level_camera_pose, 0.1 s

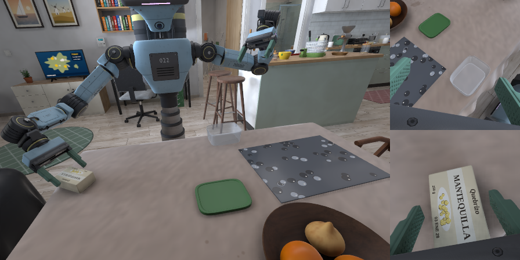R -433 375 456, 69 68 -24, -33 0 -94, 85. L 229 76 768, -47 64 -61, -68 18 71, 110. Camera 421, -2 46 89, 100 5 0
R392594364569568476467500406085 L557519442453564439432518571110

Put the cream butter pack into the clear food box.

R392596364569568476467500406085
